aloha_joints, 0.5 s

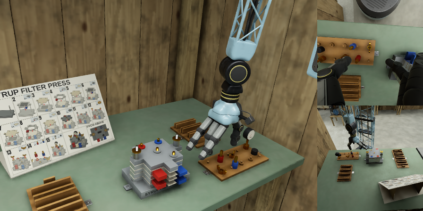R joints -11 66 8 112 -70 7 -31, 566 160 971, -1 0 -100, -41 91 1, 98, tips 0 -66 176, 30 123 159, 0 55 178, -30 124 157. Torso joints 905. Base. Camera -208 553 1481, 90 -18 -40, -17 -98 6
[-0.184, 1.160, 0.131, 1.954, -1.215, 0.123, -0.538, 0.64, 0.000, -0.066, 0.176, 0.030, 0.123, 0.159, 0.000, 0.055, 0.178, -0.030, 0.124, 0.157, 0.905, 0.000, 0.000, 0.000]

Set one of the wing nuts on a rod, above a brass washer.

[-0.251, 1.218, 0.059, 1.911, -1.218, 0.057, -0.490, 0.41, 0.000, -0.050, 0.176, 0.030, 0.124, 0.157, 0.000, 0.033, 0.178, -0.030, 0.125, 0.157, 0.905, 0.000, 0.000, 0.000]
